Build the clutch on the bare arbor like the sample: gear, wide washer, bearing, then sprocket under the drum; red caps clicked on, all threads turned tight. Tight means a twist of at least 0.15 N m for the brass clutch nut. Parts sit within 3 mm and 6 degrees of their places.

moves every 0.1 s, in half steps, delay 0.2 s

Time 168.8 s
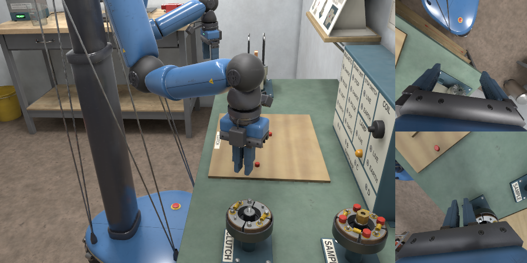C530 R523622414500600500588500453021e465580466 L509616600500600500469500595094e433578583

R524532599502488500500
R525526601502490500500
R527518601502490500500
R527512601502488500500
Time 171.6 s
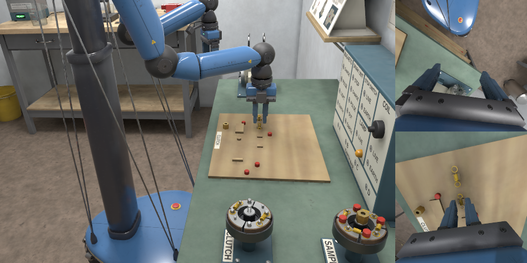C530 R547645514499600500599501488021e472579490 L509616600500600500469500595094e433578583

R500506500
hold
hold
R500498500500500500487
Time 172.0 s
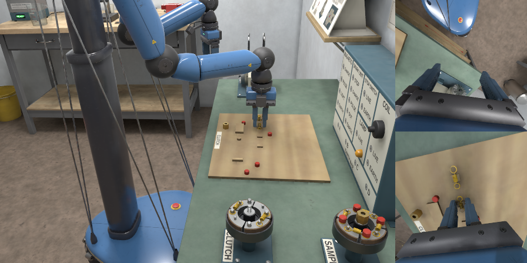C530 R547648514499600500599501487021e472579490 L509616600500600500469500595094e433578583

hold
hold
hold
hold
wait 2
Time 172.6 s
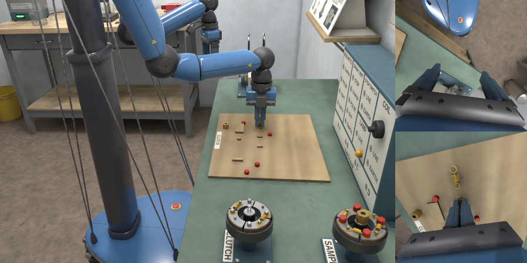C530 R547647514499600500599501487008e472579490 L509616600500600500469500595094e433578583

hold
R500484500
R500468498
R496450487500496500500
R491440467500492500500
R485458436500486500500
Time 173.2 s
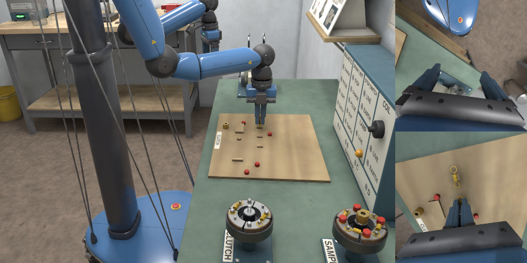C530 R548644514500600500599500487008e472579490 L509616600500600500469500595094e433578583

R479484408500478500500
R475498395500474500500
R477500394500474500500
R477500394500474500500
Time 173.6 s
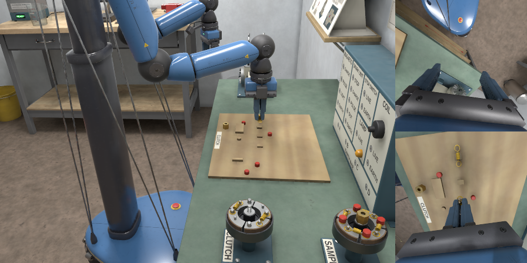C530 R545635501500600500600500498008e466581486 L509616600500600500469500595094e433578583

R477498394498474500500
R475498395498474500500
R477498394498474500500
R477500394498474500500
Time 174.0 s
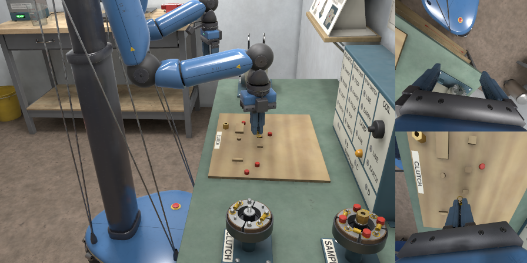C530 R539635477500600501598500518008e460582482 L509616600500600500469500595094e433578583

R476500392498474500500
R476500392498476500500
R479496394498476500500
R479490394498474500500
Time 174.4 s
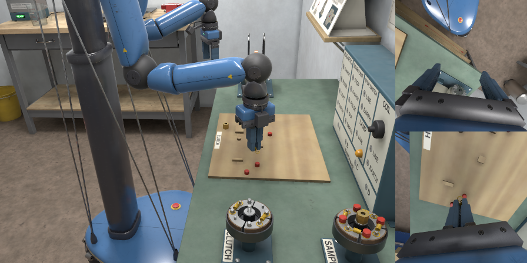C530 R534635454500600501593500537008e458582479 L509616600500600500469500595094e433578583

R477482394498474500500
R477472398500476500500
R480462402500476500500
R480454402498476500500
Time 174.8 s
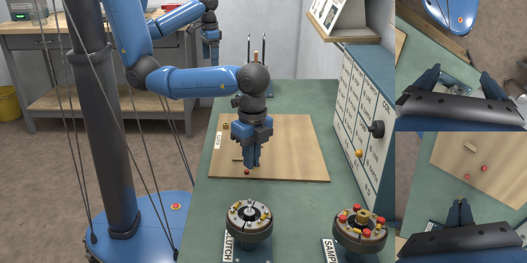C530 R529633431500600500584500554008e461581473 L509616600500600500469500595094e433578583

R479452406498478502500
R479452406498478502500
R480458404498476500500
R480474402500476500500
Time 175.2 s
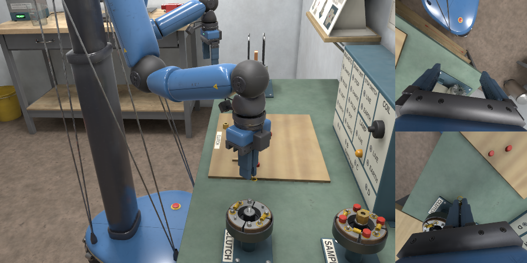C530 R524623409500600501573500568008e467579463 L509616600500600500469500595094e433578583

R478488404500478500500
R480498416498484500500
R485504432498492500500
R490504453
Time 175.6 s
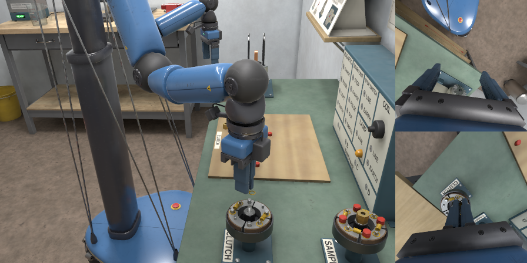C530 R519617388500600501560499580008e472573450 L509616600500600500469500595094e433578583

R493502471
R496502487
hold
hold
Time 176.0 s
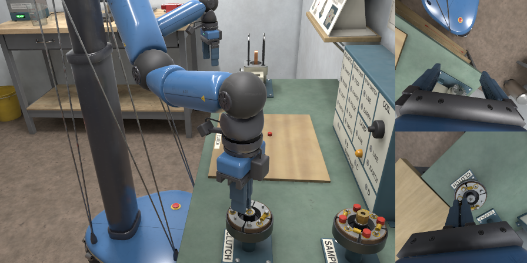C530 R517618376500600500557500582008e473569442 L509616600500600500469500595094e433578583

hold
hold
R500510500
R500520500
R500522502
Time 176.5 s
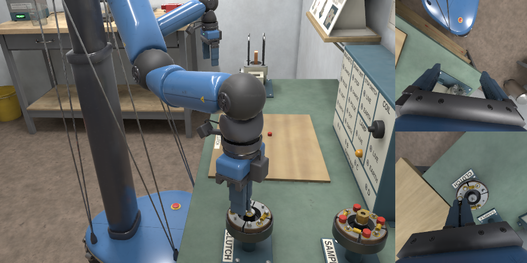C530 R517618376500600500557500582008e473569442 L509616600500600500469500595094e433578583

R500518500
R500514500
R500512500
R500512500
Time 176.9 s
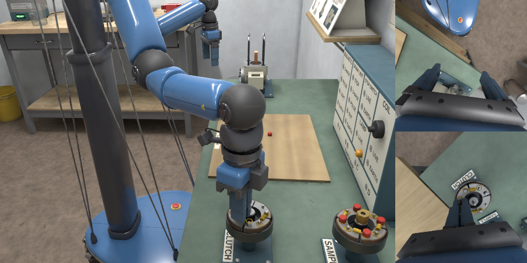C530 R517623376500600500557500582008e473569442 L509616600500600500469500595094e433578583

R500510500
hold
hold
hold
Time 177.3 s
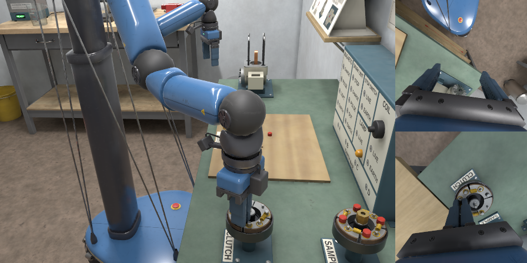C530 R517625376500600500557500582008e473570442 L509616600500600500469500595094e433578583

R500500500500498500506
hold
hold
hold
hold
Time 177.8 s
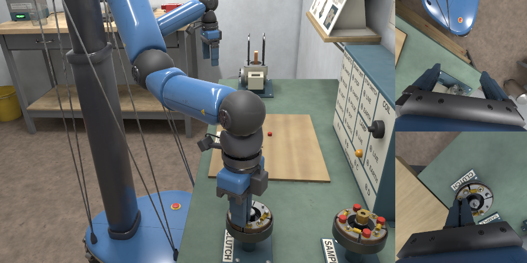C530 R517626376500600500556500583013e473569442 L509616600500600500469500595094e433578583

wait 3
R500484502
R501470506500502500500
R505462528500506500500
R511464555500510500500
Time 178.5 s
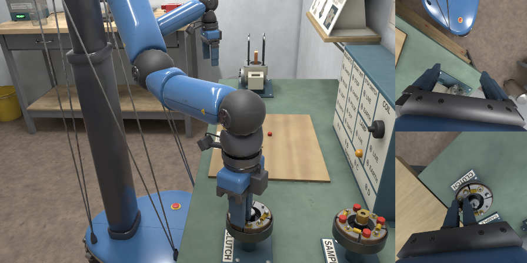C530 R517624376500600500556500583014e473570442 L509616600500600500469500595094e433578583

R517484580500516500500
R522508596500520500507
R523524602502520500500
R520534600502520500500
